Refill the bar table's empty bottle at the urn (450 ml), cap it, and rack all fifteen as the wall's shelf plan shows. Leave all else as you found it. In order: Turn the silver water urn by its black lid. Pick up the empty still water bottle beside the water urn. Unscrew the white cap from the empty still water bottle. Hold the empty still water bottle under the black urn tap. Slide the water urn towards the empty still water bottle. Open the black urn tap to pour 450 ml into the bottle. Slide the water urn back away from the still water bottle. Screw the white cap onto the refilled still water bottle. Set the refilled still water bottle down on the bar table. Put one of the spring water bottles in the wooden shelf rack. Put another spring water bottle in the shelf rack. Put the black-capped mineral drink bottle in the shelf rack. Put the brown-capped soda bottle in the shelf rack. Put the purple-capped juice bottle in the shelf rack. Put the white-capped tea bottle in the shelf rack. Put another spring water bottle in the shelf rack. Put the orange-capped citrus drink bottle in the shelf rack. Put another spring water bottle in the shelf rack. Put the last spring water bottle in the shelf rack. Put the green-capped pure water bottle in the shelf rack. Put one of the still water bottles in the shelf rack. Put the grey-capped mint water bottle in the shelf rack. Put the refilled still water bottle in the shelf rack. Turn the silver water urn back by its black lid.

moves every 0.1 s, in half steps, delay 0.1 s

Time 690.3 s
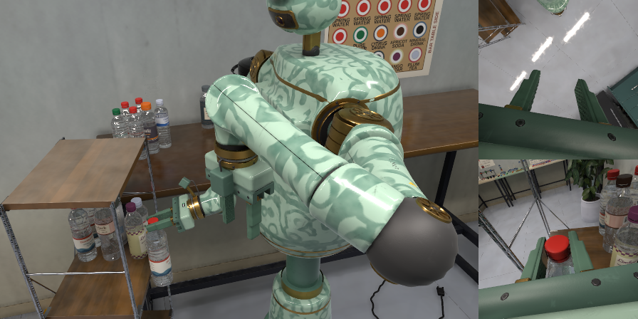C528 R428673479404525485484500599030e491644558 L496605384500600500567499426050e542570332

R500498500
R486498502
R460498505
R432498505
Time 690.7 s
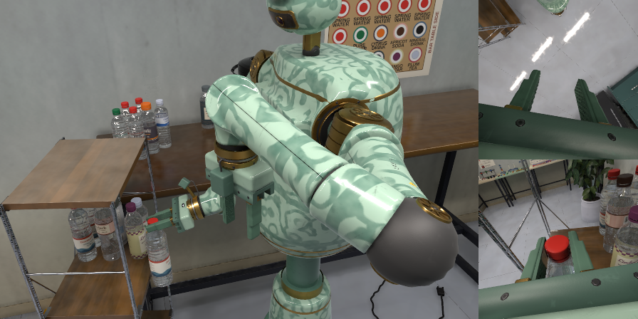C528 R426673479404525485484500599030e490644558 L496605384500600500567500426050e542570332

R411498503
R401498500
R400498498e445476477
R400496496e445476473
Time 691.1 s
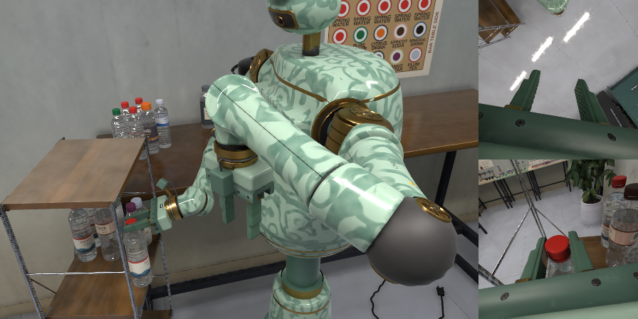C528 R406673480404524485484500599030e479639553 L496605384500600500567499426050e542570332

R400496496e448476468
R398498497
R398498497
R398496497
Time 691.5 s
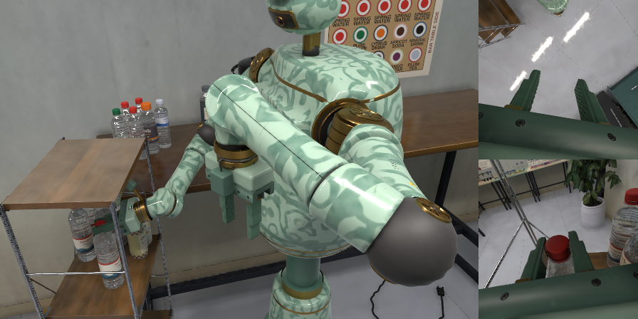C528 R384673478404524485484500599030e468634545 L496605384500600500567499426050e542570332

R400496496
R410496497
R425498498
R447502499
